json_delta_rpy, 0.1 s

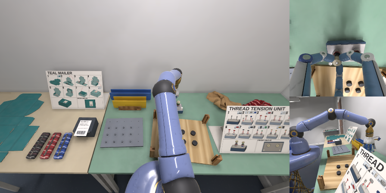R 600 -275 81, -1 -1 -100, -78 -63 1, 18, tips 0 -18 132, 15 4 132, -12 13 132. Base. Camera 19 125 788, 69 -22 -69, -31 -95 0

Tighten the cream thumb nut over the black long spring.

{"arm": {"position": {"x": -0.5, "y": -0.1, "z": -0.4}, "rotation": {"roll": 0.0, "pitch": 0.0, "yaw": -0.4}, "grip": 0.02}}
